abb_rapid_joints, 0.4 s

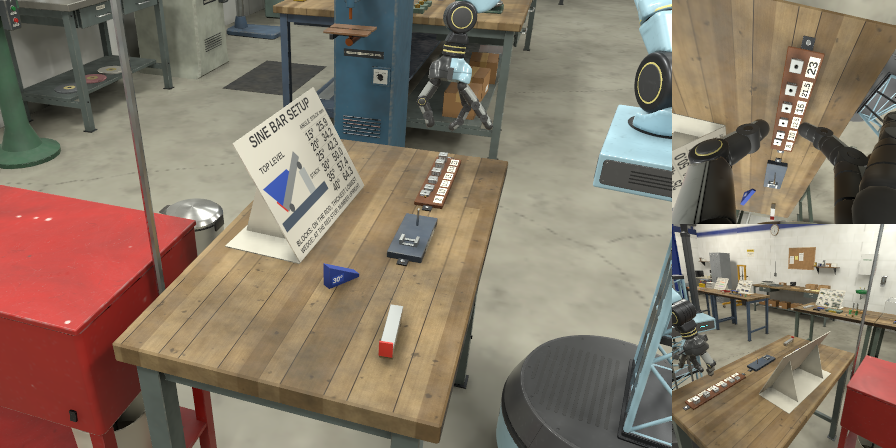R joints 56 41 59 120 -36 41 -172, 605 -40 157, 2 20 -98, -96 -27 -7, 38, tips 0 -32 176, 30 125 157, 0 30 178, -30 125 157. Torso joints 577. Camera 106 1590 782, 39 -78 -49, -89 -46 1
MoveAbsJ [56.0,41.0,58.7,120.5,-35.9,41.0,-172.3], vmax, fine, tool0;
g_MoveTo 38.4;
Set_thumb [0.0,-32.1,175.9];
Set_index [30.3,124.9,156.8];
Set_middle [0.0,29.6,177.9];
Set_ring [-30.3,124.9,156.8];
Set_torso [577.1];

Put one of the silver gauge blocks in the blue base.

MoveAbsJ [60.1,54.6,60.2,115.3,-34.4,46.4,-172.0], vmax, fine, tool0;
Set_thumb [0.0,-32.2,175.8];
Set_index [30.3,124.8,156.9];
Set_middle [0.0,29.6,178.6];
Set_ring [-30.3,124.8,156.9];
